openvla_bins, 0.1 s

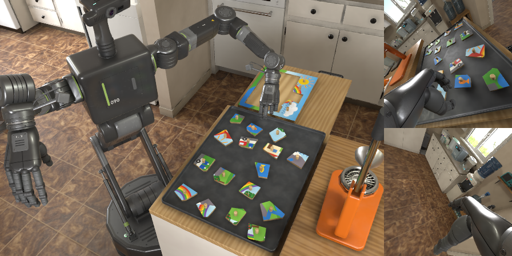R -347 125 851, 8 73 68, 14 67 -73, 96, tips 15 -12 123, 21 106 124, 4 106 125, -13 107 122, -28 104 102. L 311 -62 1540, 9 73 68, 30 -67 68, 27, tips 15 -25 124, 24 -68 125, 7 -68 126, -10 -40 66, -22 -39 60. Base. Camera 1102, -8 -73 -68

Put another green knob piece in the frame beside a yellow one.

128 128 128 128 128 128 255 128 128 128 128 128 128 128 128 128 128 128 128 128 128 128 111 140 117 131 146 145 72 128 128 128 128 128 128 128 128 128 128 128 128 128 128 128 128 128 128
